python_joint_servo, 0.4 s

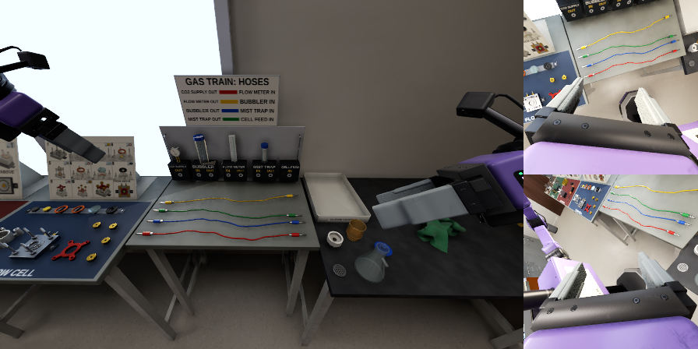R joints 149 75 79 119 123 89 -15, 337 -151 1246, 13 76 -64, 75 -50 -43, 94. L joints 155 75 75 91 55 142 -53, 422 425 1264, 43 -16 -89, -34 -94 0, 94. Torso joints 693. Base. Camera 136 9 1428, 82 10 -57, 12 -99 0
right.servo_j([2.595, 1.309, 1.374, 2.085, 2.155, 1.550, -0.262])
right.gripper.move(0.094)
left.servo_j([2.697, 1.314, 1.311, 1.589, 0.951, 2.475, -0.930])
left.gripper.move(0.094)
torso.move(0.693)
base.move(0.000, 0.000, 0.000)

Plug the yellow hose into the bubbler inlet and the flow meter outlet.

right.servo_j([2.596, 1.308, 1.375, 2.087, 2.155, 1.547, -0.260])
left.servo_j([2.703, 1.318, 1.310, 1.592, 0.947, 2.481, -0.936])
base.move(0.030, 0.002, 0.161)
